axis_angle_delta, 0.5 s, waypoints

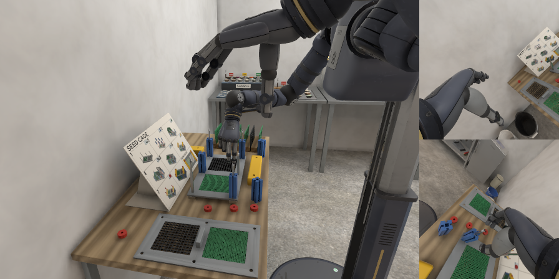R 426 -8 195, 4 1 -100, 0 100 1, 48, tips 15 15 125, 24 77 125, 6 79 126, -10 41 61, -22 39 56. L 360 471 551, 29 -9 -95, -91 27 -30, 96, tips 15 12 123, 21 -106 124, 4 -106 125, -13 -107 122, -28 -104 102. Base. Camera 305 863 647, 22 -89 -40, -97 -22 -3

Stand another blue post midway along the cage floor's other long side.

right position: 2.2 -8.4 4.2; rotation: -0.07 -0.20 -0.98 6.6; gripper: 4.8; thumb: 0.0 -0.1 0.0; index: 0.0 0.0 0.0; middle: 0.0 0.0 0.0; ring: 0.0 0.0 0.4; little: 0.1 0.0 0.3
left position: 0.0 -0.1 0.0; rotation: 0.96 -0.22 0.16 0.1
base: 0.0 0.0 0.0
